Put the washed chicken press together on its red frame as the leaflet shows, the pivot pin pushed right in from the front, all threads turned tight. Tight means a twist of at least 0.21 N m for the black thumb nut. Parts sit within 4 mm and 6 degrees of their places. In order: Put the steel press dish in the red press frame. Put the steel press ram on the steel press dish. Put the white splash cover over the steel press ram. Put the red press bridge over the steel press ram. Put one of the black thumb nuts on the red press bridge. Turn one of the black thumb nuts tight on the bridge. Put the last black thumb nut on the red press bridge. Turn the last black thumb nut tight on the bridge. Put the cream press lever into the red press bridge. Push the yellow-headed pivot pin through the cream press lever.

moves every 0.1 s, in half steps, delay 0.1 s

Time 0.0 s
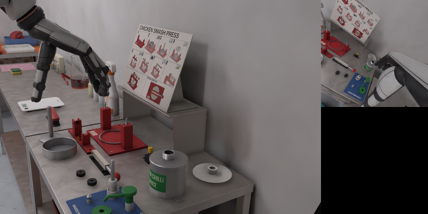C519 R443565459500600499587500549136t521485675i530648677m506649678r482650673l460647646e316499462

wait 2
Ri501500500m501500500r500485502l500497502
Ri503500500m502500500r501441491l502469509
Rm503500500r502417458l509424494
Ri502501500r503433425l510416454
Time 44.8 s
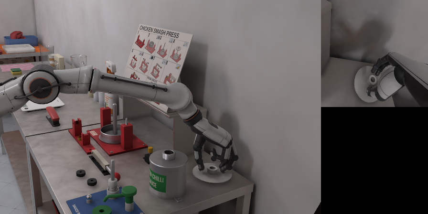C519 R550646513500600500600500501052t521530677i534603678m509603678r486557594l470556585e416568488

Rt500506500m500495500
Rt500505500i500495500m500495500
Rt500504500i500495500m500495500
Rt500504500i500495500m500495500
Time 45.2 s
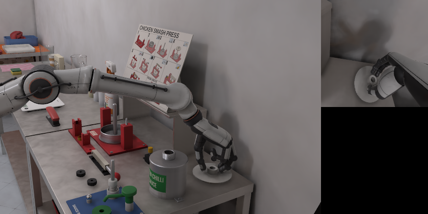C519 R550646513500600500600500501040t521537677i534598678m509598678r486557594l470556585e416568488

Rt500504500i500495500m500495500
Rt500504500i500495500m500495500
Rt500504500i500495500m500495500
Rt500501500i499500500m500499500
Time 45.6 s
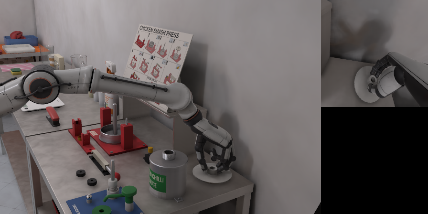C519 R550646513500600500600500501030t522541677i534592678m509592678r486557594l470556585e416568488

Rt500507498i499498499m500497498r500501499l500500499
Rt501512496i499496498m500495497r500500496l500500496
Rt501516496i499493498m500493497r500500496l501500496
Rt501514496r500500496l501501496
Rr500500496l501501496
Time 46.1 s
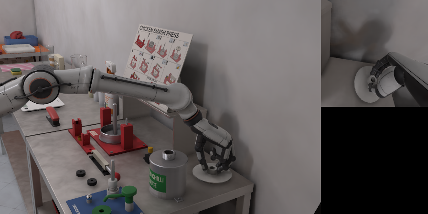C519 R550646513500600500600500501027t522543676i533591678m509590678r486557590l470556581e416568488

Rr500500496
Rr499501496l500501497
R497494499r499501496l500501497
R497480499
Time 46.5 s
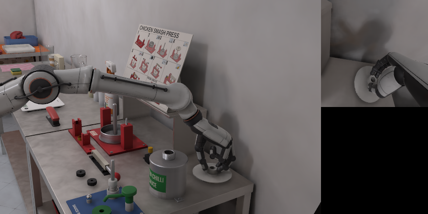C519 R550646513500600500600500501027t522543676i533591678m509590678r486557585l470557576e416568488

R496458500r500501497l500501497
R488432498
R480414497500502500500
R464404497501504502500t500513497r499502498l500501499
